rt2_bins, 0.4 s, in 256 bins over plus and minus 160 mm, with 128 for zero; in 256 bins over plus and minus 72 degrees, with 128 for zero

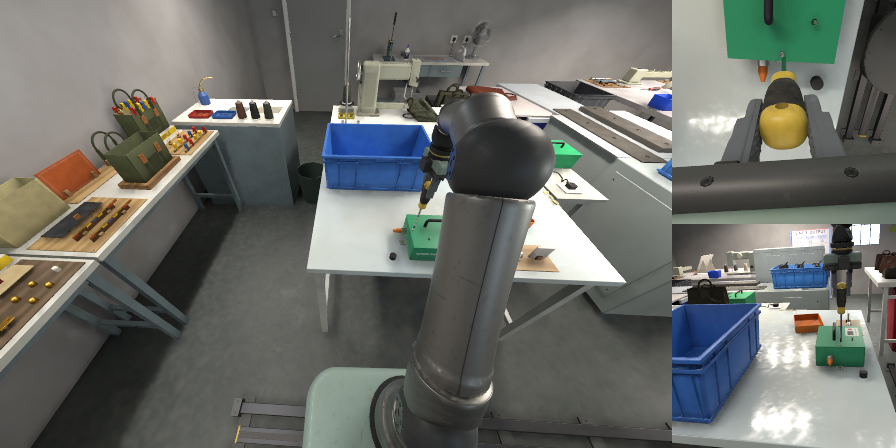R 585 -123 266, 0 0 -100, -99 -12 0, 32. Base. Camera 13 152 704, 69 2 -72, 2 -100 0

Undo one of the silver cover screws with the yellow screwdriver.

0 130 127 128 128 128 95 187 128 128 128
